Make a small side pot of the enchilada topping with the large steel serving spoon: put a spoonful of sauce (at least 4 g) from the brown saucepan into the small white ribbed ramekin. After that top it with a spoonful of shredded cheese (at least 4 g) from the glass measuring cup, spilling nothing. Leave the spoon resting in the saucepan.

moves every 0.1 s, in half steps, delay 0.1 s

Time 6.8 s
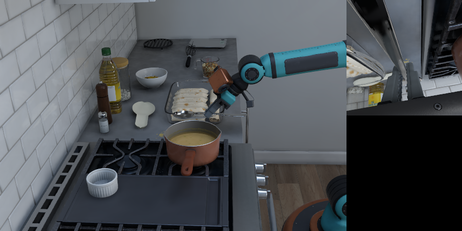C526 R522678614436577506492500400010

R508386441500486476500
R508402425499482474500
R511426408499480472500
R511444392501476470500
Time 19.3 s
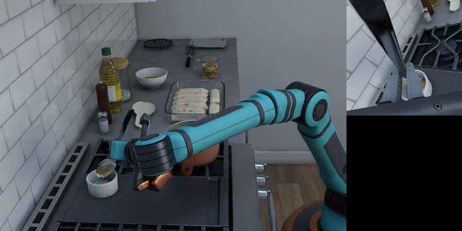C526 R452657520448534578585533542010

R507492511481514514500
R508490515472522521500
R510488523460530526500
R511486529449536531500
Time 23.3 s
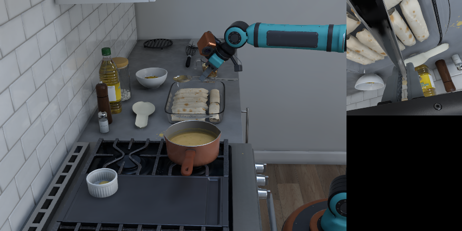C526 R522665662444580523460499408010

R553492645502526500500
R551492646502524500500
R551492644502524498500
R547494640502524498500
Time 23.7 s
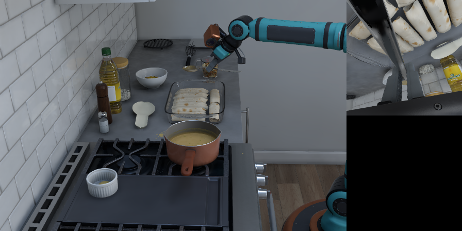C526 R530664685448580531447499415010

R544492632500522496500
R541488624497522494500
R536484615495520490500
R531480607495518488500
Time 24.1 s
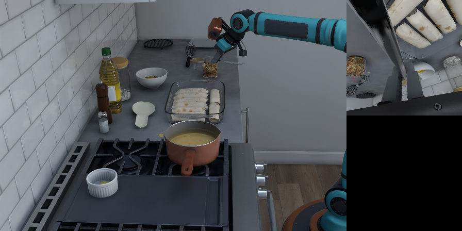C526 R537663706454581536437499422010

R528478600493516489500
R526478594491516489500
R525476590491514489500
R525476590489514487500
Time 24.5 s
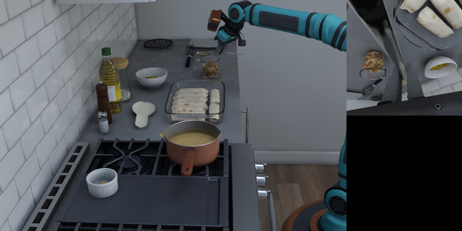C526 R542660725464586535429499429010

R525476590489514487500
R526478592489516487500
R523478590489516489500
R523478586491514491500
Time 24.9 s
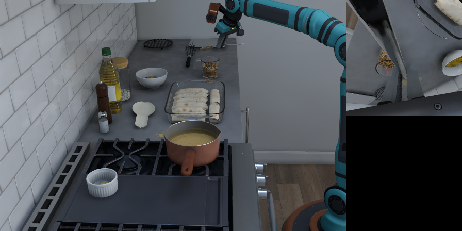C526 R546656740473591532424499435010

R520480576491512491500
R516484563493510493500
R513488547493508495500
R509490531
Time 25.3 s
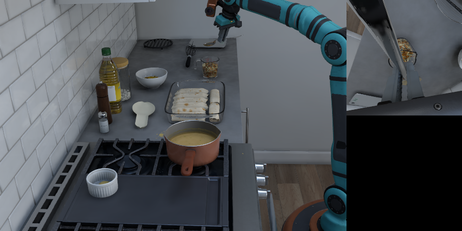C526 R549654751479593528420500440010

hold
R505494506
hold
hold
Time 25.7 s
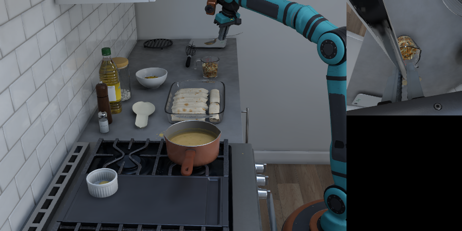C526 R550653753479594528419500441010

hold
hold
R501498494
hold
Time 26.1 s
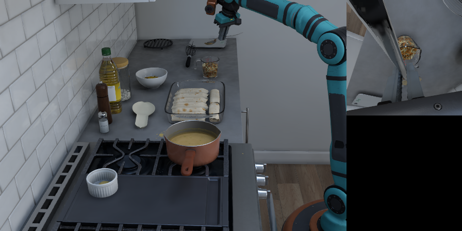C526 R550654754479594528419500441010

hold
R502496496
hold
hold
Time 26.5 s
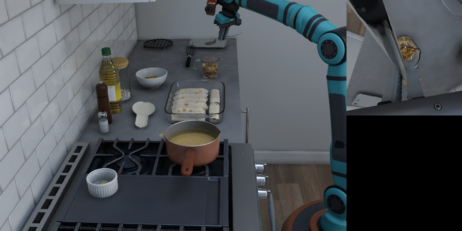C526 R550654753479594528419500441010

R502496496490504503500
R501494494481510508500
R499494494467518513500
R497494492456524519500
